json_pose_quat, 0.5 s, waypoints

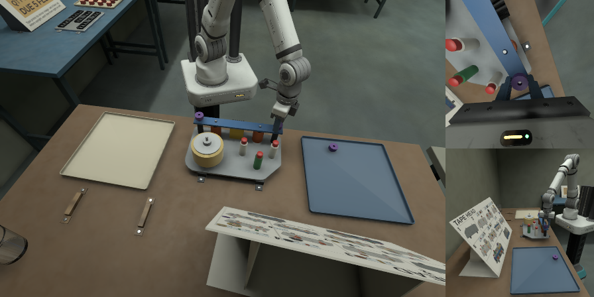R 484 158 127, 0 0 -100, -72 70 0, 33. Base. Camera 980 -186 721, -59 16 -79, 24 97 2
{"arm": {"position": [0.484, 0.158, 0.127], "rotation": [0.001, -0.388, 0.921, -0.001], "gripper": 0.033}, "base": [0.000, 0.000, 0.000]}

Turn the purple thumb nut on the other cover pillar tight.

{"arm": {"rotation": [0.001, -0.380, 0.925, 0.000], "gripper": 0.048}}
